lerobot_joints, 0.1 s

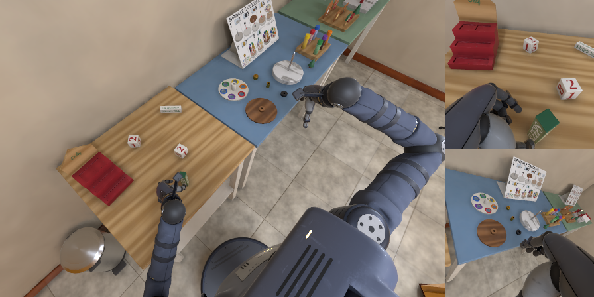R joints 100 83 -71 126 -107 100 -114, 433 -394 327, 0 0 -100, 87 -50 -1, 96, tips 15 -12 123, 21 106 124, 4 106 125, -13 107 122, -28 104 102. L joints 14 19 -31 125 1 -90 93, 500 96 80, 30 -54 -79, -74 -65 17, 29, tips 15 -16 124, 15 -78 125, 7 -44 74, -10 -40 66, -21 -39 59. Torso joints 742. Base. Camera 160 91 906, 42 -25 -87, -49 -87 2
{"right_j1.pos": 99.6, "right_j2.pos": 83.0, "right_j3.pos": -70.6, "right_j4.pos": 126.0, "right_j5.pos": -107.2, "right_j6.pos": 100.2, "right_j7.pos": -113.8, "right_grip.pos": 100, "right_thumb_x.pos": 14.9, "right_thumb_y.pos": -12.0, "right_thumb_z.pos": 123.1, "right_index_x.pos": 21.1, "right_index_y.pos": 105.6, "right_index_z.pos": 124.2, "right_middle_x.pos": 3.9, "right_middle_y.pos": 106.3, "right_middle_z.pos": 125.3, "right_ring_x.pos": -12.5, "right_ring_y.pos": 106.7, "right_ring_z.pos": 121.6, "right_little_x.pos": -28.1, "right_little_y.pos": 104.4, "right_little_z.pos": 102.2, "left_j1.pos": 13.9, "left_j2.pos": 18.7, "left_j3.pos": -30.9, "left_j4.pos": 125.5, "left_j5.pos": 1.2, "left_j6.pos": -90.1, "left_j7.pos": 93.2, "left_grip.pos": 31, "left_thumb_x.pos": 14.8, "left_thumb_y.pos": -16.4, "left_thumb_z.pos": 124.2, "left_index_x.pos": 15.4, "left_index_y.pos": -77.9, "left_index_z.pos": 125.1, "left_middle_x.pos": 6.6, "left_middle_y.pos": -43.8, "left_middle_z.pos": 74.0, "left_ring_x.pos": -9.6, "left_ring_y.pos": -40.5, "left_ring_z.pos": 66.0, "left_little_x.pos": -21.4, "left_little_y.pos": -39.1, "left_little_z.pos": 59.5, "t1.pos": 742.2, "forward.pos": 0.0, "left.pos": 0.0, "turn_left.pos": 0.0}

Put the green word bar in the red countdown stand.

{"right_j1.pos": 99.7, "right_j2.pos": 83.0, "right_j3.pos": -70.5, "right_j4.pos": 126.0, "right_j5.pos": -107.2, "right_j6.pos": 100.3, "right_j7.pos": -113.8, "right_grip.pos": 100, "right_thumb_x.pos": 14.9, "right_thumb_y.pos": -12.0, "right_thumb_z.pos": 123.1, "right_index_x.pos": 21.1, "right_index_y.pos": 105.6, "right_index_z.pos": 124.2, "right_middle_x.pos": 3.9, "right_middle_y.pos": 106.3, "right_middle_z.pos": 125.3, "right_ring_x.pos": -12.6, "right_ring_y.pos": 106.7, "right_ring_z.pos": 121.6, "right_little_x.pos": -28.2, "right_little_y.pos": 104.3, "right_little_z.pos": 102.2, "left_j1.pos": 21.3, "left_j2.pos": 20.7, "left_j3.pos": -24.0, "left_j4.pos": 117.9, "left_j5.pos": 26.3, "left_j6.pos": -93.8, "left_j7.pos": 79.4, "left_grip.pos": 31, "left_thumb_x.pos": 15.0, "left_thumb_y.pos": -16.5, "left_thumb_z.pos": 124.2, "left_index_x.pos": 15.4, "left_index_y.pos": -77.3, "left_index_z.pos": 125.1, "left_middle_x.pos": 6.6, "left_middle_y.pos": -43.8, "left_middle_z.pos": 74.1, "left_ring_x.pos": -9.6, "left_ring_y.pos": -40.6, "left_ring_z.pos": 65.5, "left_little_x.pos": -21.1, "left_little_y.pos": -39.2, "left_little_z.pos": 59.5, "t1.pos": 742.1, "forward.pos": 0.0, "left.pos": 0.0, "turn_left.pos": 0.0}
